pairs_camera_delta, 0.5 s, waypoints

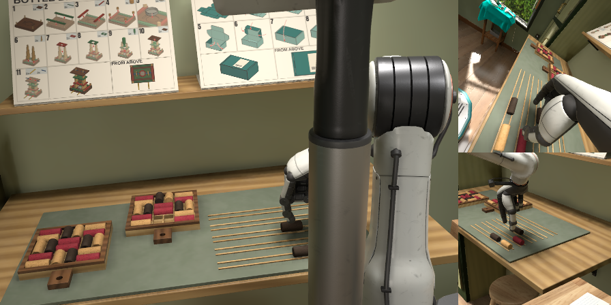R 187 147 1097, 6 92 38, -99 1 11, 41, tips 21 23 177, 21 110 178, 9 62 105, -14 57 93, -31 56 84. Base. Camera 629, -6 -93 -36

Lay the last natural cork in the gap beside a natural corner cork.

position x=+65 y=+22 z=-32 rotation rx=-2.2 ry=-12.8 rz=-5.3 thumb thumb_x=+0 thumb_y=+0 thumb_z=+0 index index_x=+0 index_y=+0 index_z=+0 middle middle_x=+0 middle_y=+1 middle_z=+0 ring ring_x=+0 ring_y=+0 ring_z=+0 little little_x=+0 little_y=+0 little_z=+0 | base forward=+0 left=+0 turn_left=+0.0
